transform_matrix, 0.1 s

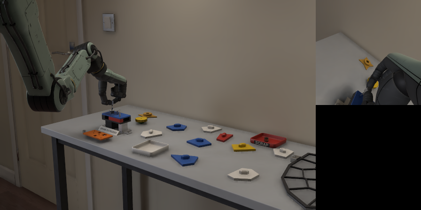R 660 313 94, 7 0 -100, 100 1 7, 1, tips 22 41 128, 25 67 131, 8 54 76, -14 51 68. Camera -401 -961 499, 70 68 -24, 69 -72 -1
matrix: -0.010 0.998 0.068 0.660 1.000 0.010 -0.002 0.313 -0.003 0.068 -0.998 0.094; gripper: 0.001; thumb: 0.022 0.041 0.128; index: 0.025 0.067 0.131; middle: 0.008 0.054 0.076; ring: -0.014 0.051 0.068

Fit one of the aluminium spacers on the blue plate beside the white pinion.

matrix: -0.010 0.998 0.068 0.661 1.000 0.010 -0.002 0.313 -0.003 0.068 -0.998 0.091; gripper: 0.000; thumb: 0.023 0.045 0.126; index: 0.026 0.063 0.129
